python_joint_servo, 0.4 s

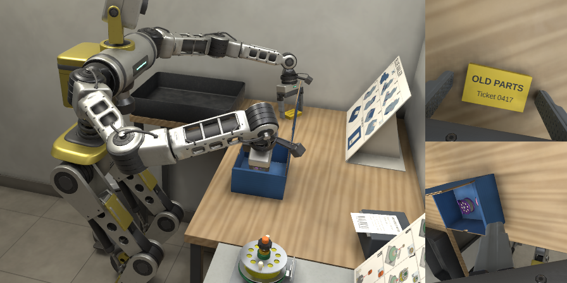R joints 77 48 -59 71 108 -93 25, 529 -242 197, 0 58 -82, 0 -82 -58, 0. L joints 75 53 -84 42 98 -70 -48, 551 495 17, 18 -13 -98, -56 -83 0, 103. Torso joints 333. Base. Camera 625 -1218 775, -20 86 -47, 97 24 3
right.servo_j([1.351, 0.835, -1.038, 1.239, 1.878, -1.629, 0.433])
right.gripper.move(0.000)
left.servo_j([1.304, 0.920, -1.469, 0.732, 1.715, -1.225, -0.836])
left.gripper.move(0.103)
torso.move(0.333)
base.move(0.000, 0.000, 0.000)

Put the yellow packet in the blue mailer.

left.servo_j([1.307, 0.923, -1.468, 0.735, 1.714, -1.229, -0.834])
left.gripper.move(0.051)
